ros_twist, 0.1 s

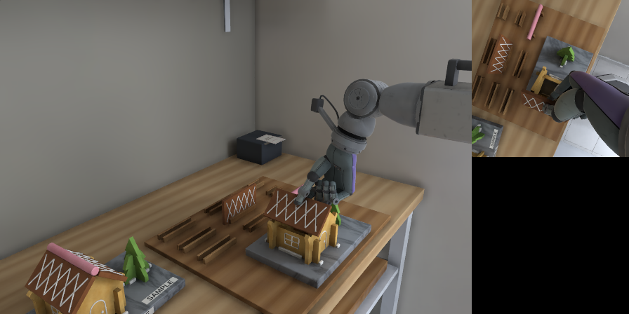R 696 16 139, 39 70 -60, -4 -64 -77, 0, tips 15 41 123, 16 59 122, 7 33 71, -7 29 64, -17 31 56. Base. Camera 362 629 506, 59 -72 -37, -78 -63 -2

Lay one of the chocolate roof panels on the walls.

twist: {linear: {x: 0.006, y: 0.001, z: -0.005}, angular: {x: 0.06, y: 0.04, z: -0.02}}
gripper: {position: 0.000}
thumb: {thumb_x: 0.000, thumb_y: 0.000, thumb_z: 0.000}
index: {index_x: 0.000, index_y: 0.000, index_z: 0.000}
middle: {middle_x: 0.000, middle_y: 0.000, middle_z: 0.000}
ring: {ring_x: 0.000, ring_y: 0.000, ring_z: 0.000}
little: {little_x: 0.000, little_y: 0.000, little_z: 0.000}
cmd_vel: {linear: {x: 0.000, y: 0.000}, angular: {z: 0.00}}
